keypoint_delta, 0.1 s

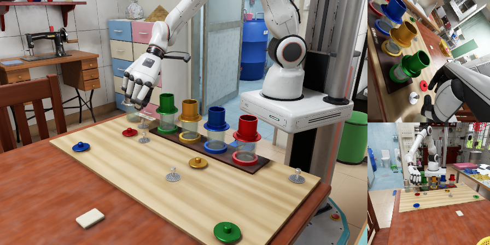R -158 355 993, -30 96 3, -22 -4 -98, 7, tips 24 46 154, 25 87 156, 9 62 106, -14 57 94, -31 56 84. Camera 1189, 0 38 92, 100 1 0

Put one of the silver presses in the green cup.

R499520502498500504498499495t500500500i501500500m500500500r500500500l500500500
